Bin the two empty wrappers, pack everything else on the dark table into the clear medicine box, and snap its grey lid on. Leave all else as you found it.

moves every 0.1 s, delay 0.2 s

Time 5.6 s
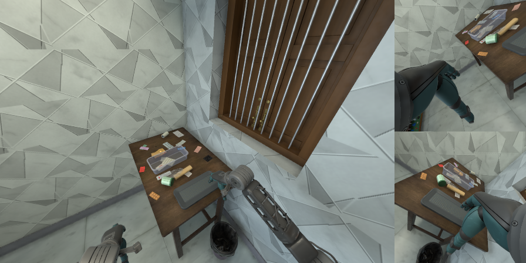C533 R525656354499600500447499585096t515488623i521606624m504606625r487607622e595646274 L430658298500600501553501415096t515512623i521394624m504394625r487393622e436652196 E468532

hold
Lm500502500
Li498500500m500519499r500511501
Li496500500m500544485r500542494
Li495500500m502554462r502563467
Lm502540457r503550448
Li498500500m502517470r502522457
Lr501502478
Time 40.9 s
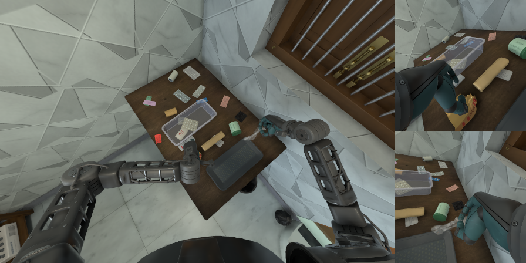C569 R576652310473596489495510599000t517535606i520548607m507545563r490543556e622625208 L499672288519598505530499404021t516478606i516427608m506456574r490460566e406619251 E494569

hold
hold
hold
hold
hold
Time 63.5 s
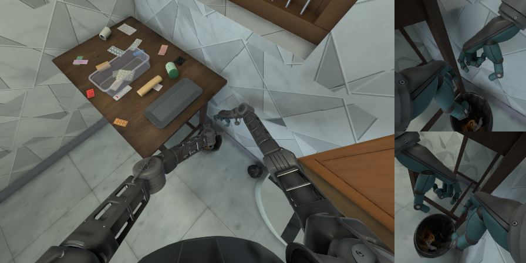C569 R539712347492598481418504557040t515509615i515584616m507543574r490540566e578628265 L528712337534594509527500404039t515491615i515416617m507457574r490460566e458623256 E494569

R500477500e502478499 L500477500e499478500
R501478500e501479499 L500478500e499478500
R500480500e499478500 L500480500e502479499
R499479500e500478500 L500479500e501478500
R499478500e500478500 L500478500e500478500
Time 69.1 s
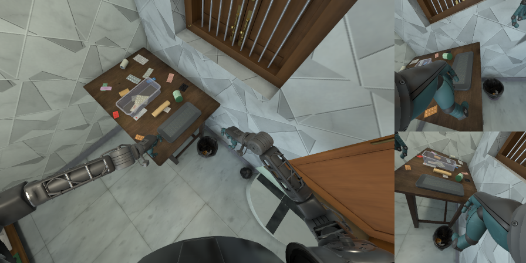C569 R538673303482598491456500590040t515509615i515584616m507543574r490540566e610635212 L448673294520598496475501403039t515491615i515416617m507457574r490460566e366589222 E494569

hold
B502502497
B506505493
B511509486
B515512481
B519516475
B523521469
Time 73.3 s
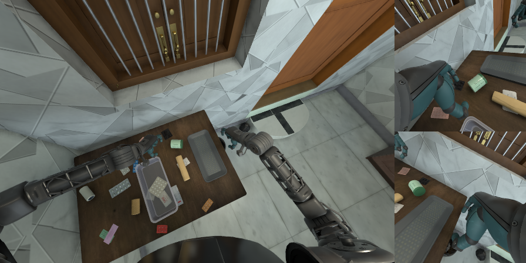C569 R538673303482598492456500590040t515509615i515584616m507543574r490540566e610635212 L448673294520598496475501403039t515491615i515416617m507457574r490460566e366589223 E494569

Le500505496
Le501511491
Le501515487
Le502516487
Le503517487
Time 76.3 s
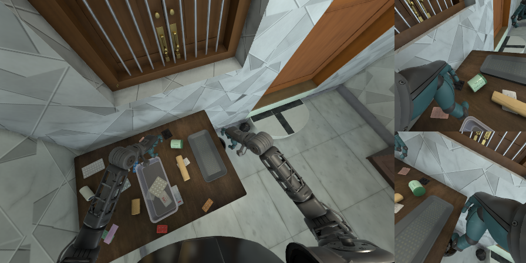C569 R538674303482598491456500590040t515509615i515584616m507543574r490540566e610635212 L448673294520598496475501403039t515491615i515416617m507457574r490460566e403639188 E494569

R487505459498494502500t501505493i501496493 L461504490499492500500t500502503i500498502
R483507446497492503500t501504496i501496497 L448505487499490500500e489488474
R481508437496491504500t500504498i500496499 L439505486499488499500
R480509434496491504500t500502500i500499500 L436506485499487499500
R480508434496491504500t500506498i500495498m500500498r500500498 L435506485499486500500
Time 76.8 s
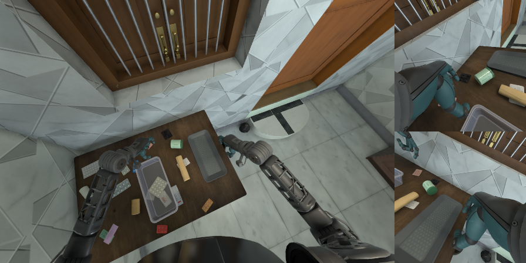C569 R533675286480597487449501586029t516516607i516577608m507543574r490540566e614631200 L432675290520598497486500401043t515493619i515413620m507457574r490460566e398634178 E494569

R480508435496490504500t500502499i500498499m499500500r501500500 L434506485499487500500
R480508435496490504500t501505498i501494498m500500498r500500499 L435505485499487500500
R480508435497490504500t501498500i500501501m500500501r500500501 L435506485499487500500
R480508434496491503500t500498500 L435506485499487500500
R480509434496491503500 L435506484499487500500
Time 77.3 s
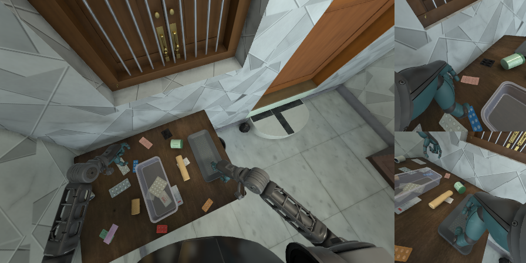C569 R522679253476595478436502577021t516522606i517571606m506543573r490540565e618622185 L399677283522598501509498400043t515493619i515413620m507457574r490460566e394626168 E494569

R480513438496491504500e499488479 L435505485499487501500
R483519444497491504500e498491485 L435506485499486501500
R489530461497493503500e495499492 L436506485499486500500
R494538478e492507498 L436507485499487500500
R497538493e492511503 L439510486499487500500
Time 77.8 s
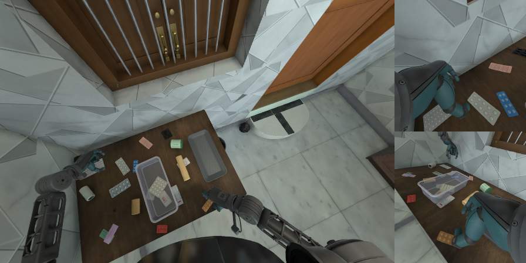C569 R513686222475592469425501566025t516519606i517574608m506543574r490540566e617617175 L367680276522597504532497405043t515493619i515413620m507457574r490460566e391623166 E494569

R499530498e495509505 L446517488500488501500
R501517501e497505505 L464529491500492501500
Re499502502 L482539495
L495538498
R500500500 L499529500
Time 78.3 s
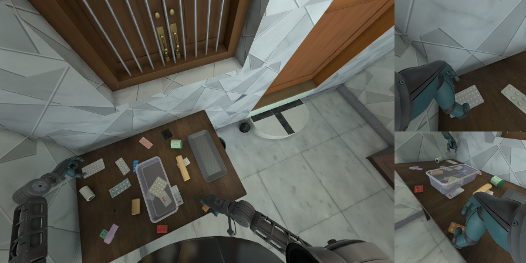C569 R512700219474591468423501564025t516519606i517574608m506543574r490540566e615621177 L342690270521597507548496412043t515493619i515413620m507457574r490460566e390624171 E494569

L500516500
L500506500
hold
hold
hold
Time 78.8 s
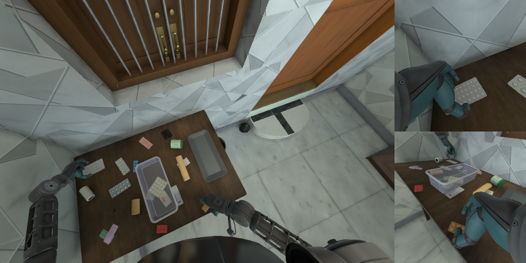C569 R512700219475591468424502564025t516519606i517574608m506543574r490540566e615621177 L341700270521598507548496412043t515493619i515413620m507457574r490460566e391626174 E494569

hold
L501500500
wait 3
L499506502t500502504i500498505
L498513505
L498519507t500502503i500499503
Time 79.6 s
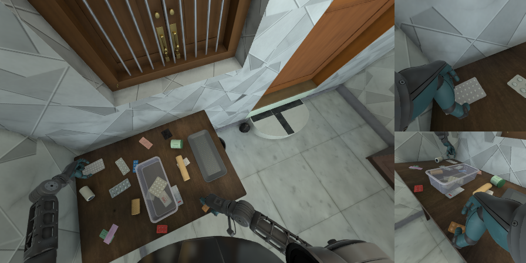C569 R512700219475591468424502564025t516519606i517574608m506543574r490540566e615621177 L341701270521598507548496412045t515495621i515411623m507457574r490460566e391626174 E494569

L498519506
L499518503
L499515501t500498498i500503495
L500511499t500495492i500504492
L502511497i500503492
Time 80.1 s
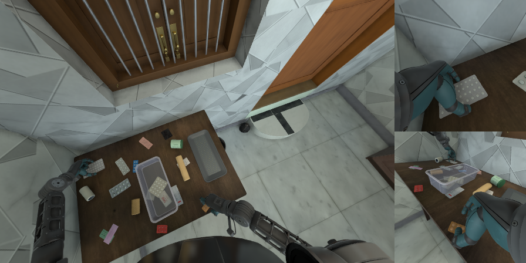C569 R512700219475591468424502564025t516519606i517574608m506543574r490540566e615621176 L340708273520598508548497412044t515495623i515414623m507457574r490460566e391629180 E494569

Lt500494491i500505492
Lt500494492i500507493
L501503498499500499500i500506494
Lt499499501i501508496
Li502510497
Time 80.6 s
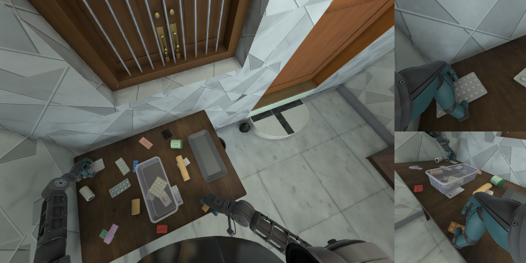C569 R512700219475591468424502564025t516519606i517574608m506543574r490540566e615621177 L340711272521598508548496412038t516489611i515414610m507457574r490460566e392630181 E494569

L500500500i502510498
hold
L501500499i501508499
L501497499
L501490499t500494499i500505500m500500499
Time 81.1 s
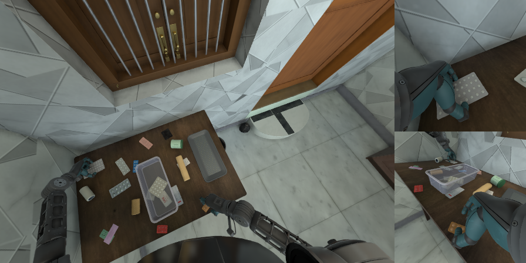C569 R512700219475591468424502564025t516519606i517574608m506543574r490540566e615621176 L340710272521597507548496412039t515492614i516418609m507457574r490460566e391630181 E494569

L500481500t500492498i500505499m500500497r500499498
L499468500r500500497
L500456500t500493499m500500497r500500497
L508450499m500500497r500500497
L520452497
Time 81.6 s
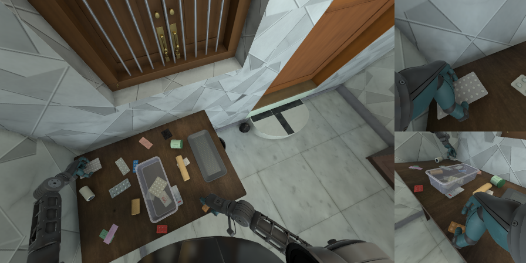C569 R512700219475591468424502564025t516519606i517574608m506543574r490540566e615621177 L340698272521598507548496412039t516491613i515417609m507457571r490460563e390626175 E494569

L538465493
L555481490500501499500m500499498r500499499e524503469
L567494487500502499500
L571499487
L570500487
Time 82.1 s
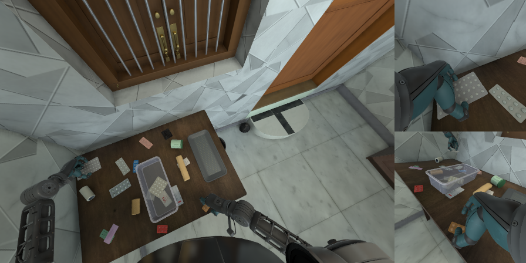C569 R512700219475591467424502564025t516519606i517574608m506543574r490540566e615621177 L360683268521598507547496412039t515491613i515417609m507456568r490459560e397624161 E494569

L569500487500501500500
L570501487
L570501487500502499500
L570501487500502499500
L569500487e538495481
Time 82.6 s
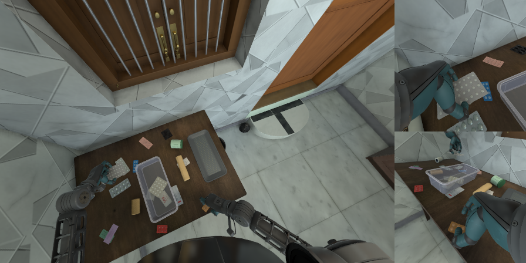C569 R512700219475591467424502564025t516519606i517574608m506543574r490540566e614621177 L395683261521598507546496411039t515491613i515417609m507456568r490459560e417627148 E494569

L568500487500501500500e521487480
L566500487500502500500e508484482
L557500488e506487486
R500500500 L543500492500501499500e507493492
L526500495e504496496
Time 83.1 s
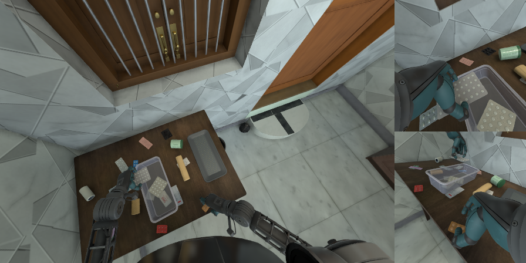C569 R512700219475591467424502564025t516519606i517574608m506543574r490540566e615621177 L430683255521598506544496410040t515491613i515417609m507456568r490458560e429622140 E494569

L511500498e500498498
hold
hold
hold
hold
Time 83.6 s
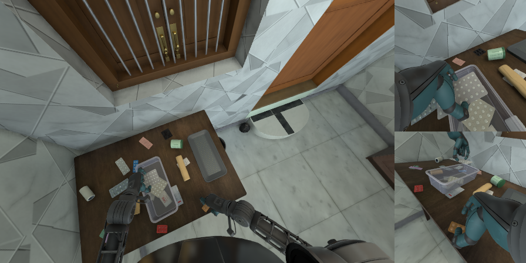C569 R512700219475591468424502564025t516519606i517574608m506543574r490540566e615621177 L435683254522597506544496410040t515491613i515417609m507456568r490458560e430621138 E494569

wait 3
L499501500
hold
L500500500
hold
R500501500 L501501500
R499510500500501500500 L504509502500501500500
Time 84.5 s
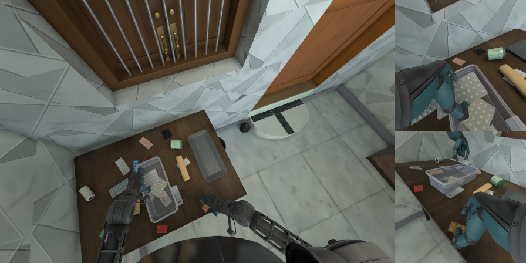C569 R512700219475591468424502564025t516519606i517574608m506543574r490540566e615621177 L435683254522597506544496410040t515491613i515417609m507456568r490458560e430621138 E494569

R499519501500502500500 L507519504500503500500
R499523501 L507531505500503500500
R500522502501501500500 L506539504500502500500e495511512
R500520501 L504539502500501500500e494510511
R500518500t500504500i500495500 L501533500e497508509
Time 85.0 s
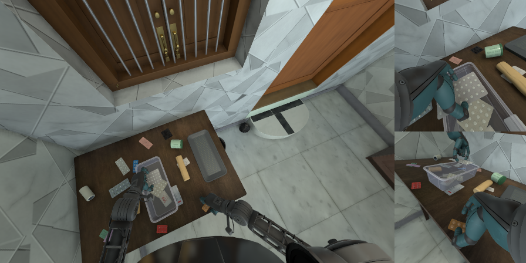C569 R511707219474591468425502566025t516519606i517574608m506543574r490540566e612624178 L437692255522597505541496409040t515491613i515417609m507456568r490458560e430624142 E494569

R499511500 L500525500
R501506500i501495500 L500519500t500495499i501505499
Ri500496501 L501511500t500498500i500502500
R502506498499500499500t500502501i500496501 L500508498t500501502i500499502
Rt500504501i500496501 Lt499503506i499496506
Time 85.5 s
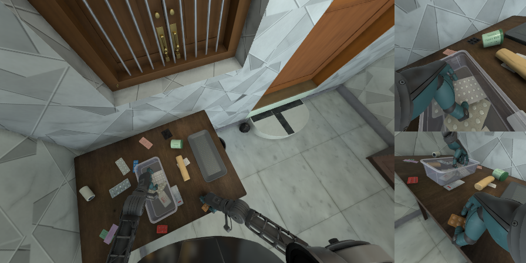C569 R511713220473591469425500566019t517522606i517569607m506543574r490540566e611626179 L438705256522597506540496409040t517492613i515417609m507456568r490459560e429627145 E494569

Ri500496501 Lt498504508i499494509
Rt499505500i500496501 Lt498502508i500495511m500500503r500500502
Rt499502500i500501501 L501503498t498498505m500501505r500500503
Ri500498500m500500499r500500499 Lt499497500i501502503m500501505r500501503
R503506497t499502499m500500497r500500497 Lt498497498m500500503r500501504
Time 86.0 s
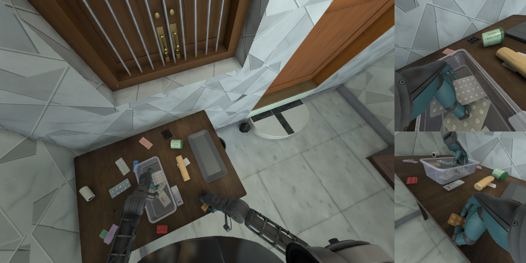C569 R511712220473591469425501566016t518524606i518566607m506543574r490540566e611626179 L437706256521598506540496409049t516497622i514409620m507456569r490459561e430627145 E494569

Lt500499497i500502499m500500502r500500505
Rm500500497r500500497 Lt499500498r500500506
Rm500500497r500501498 Lt499500499r500500506
Lt499500500i500501500r500499504
R503503497 L500494498r500499503
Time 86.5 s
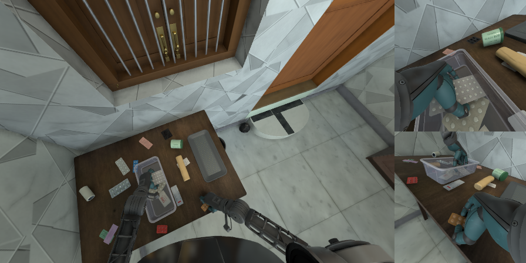C569 R511712220473591469425501566016t518525606i518567607m506543570r490541562e611626179 L438706256521598506540497409044t514494620i515412621m507457574r490461567e431627145 E494569

R503500497 L500483499t501500500
R502492497m500500499r500500499 L500466500t499500500
R501482498 L500454501t501500500r500499499
R500468500500503500500 L500449505500502500500r500500497
R499457500500506500500 L500452514500505500500r500500497
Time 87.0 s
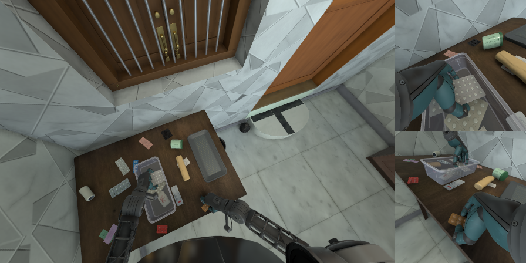C569 R511709219474591468425502566016t517525606i517567608m506543568r490541561e612624178 L438695256521598505540496409044t514494620i515413621m507457574r490460570e429625142 E494569

R495451500500508500500 L503466533501514500500
R489451502500510500500 L505483552501523500500r500500499
R473462509500510500500 L505495566502530501500
R456475515500509500500 L505499570502531501500
R443488518500508500500 L505500569501531500500
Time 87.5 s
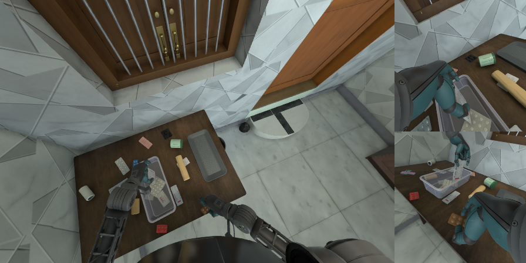C569 R507687220470591472435502576016t517525606i517567608m506543568r490541560e606617163 L440680274521598501513498401044t515494620i515413621m507457574r490460567e409632161 E494569

R438496518500508500500e429526492 L504500567501529500500
R437500519500507500500e441530510 L504500555502524500500
R437501519500507500500e455534528 L504501540502517500500
R438501519500507500500e464535540 L504501521501509499500
R438501519500508500500e464532545
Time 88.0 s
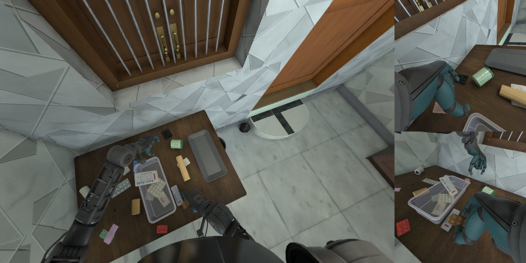C569 R477684230467591476446502584016t517525606i517567608m506543568r490541560e576632163 L442680302518598494469500405044t515494620i515413621m507457574r490460567e394634197 E494569

R439500519501507500500e460525542 L501501501500501500500
R442500518500507500500e459519539
R453500515500506501500t500501500i501496498e467513534
R467500511500504500500e478509529
R483500505500502500500e490504517
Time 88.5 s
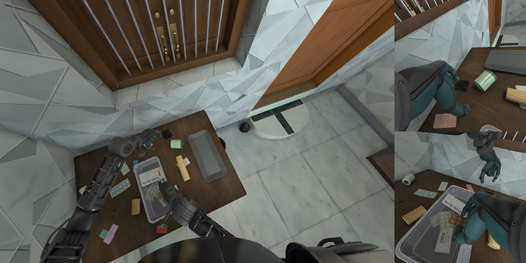C569 R450684238465591480455502589016t517525606i517567608m506543568r490541560e557643183 L442680305518598493465500406044t515494620i515413621m507457574r490460567e395634200 E494569

hold
hold
hold
hold
R496509498e501503508
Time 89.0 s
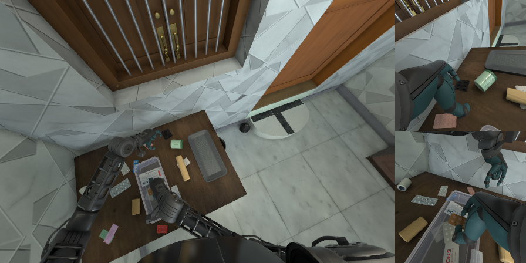C569 R443684240464591481458502591016t518525607i518567607m506543568r490541560e554645188 L442680304519598493466500406044t515494620i515413621m507457574r490460567e395634200 E494569

R492520497e502506518
R491533497e506508530
R494540499e507508536
R498541500e505505527 L500500500
R500535500e501502514
